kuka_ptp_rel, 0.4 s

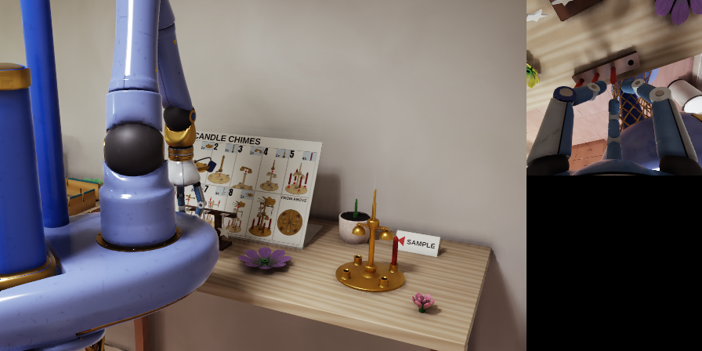R joints -65 20 -16 140 14 22 145, 249 220 128, 0 -1 -100, -33 -95 1, 26, tips 0 -21 146, 18 10 146, -18 10 146. Torso joints 584. Base. Camera -285 -985 598, 52 81 -27, 85 -53 1

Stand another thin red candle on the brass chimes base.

PTP_REL {A1 0.19, A2 0.47, A3 0.27, A4 -0.06, A5 0.40, A6 -0.39, A7 -0.31}
GRIP(25.6)
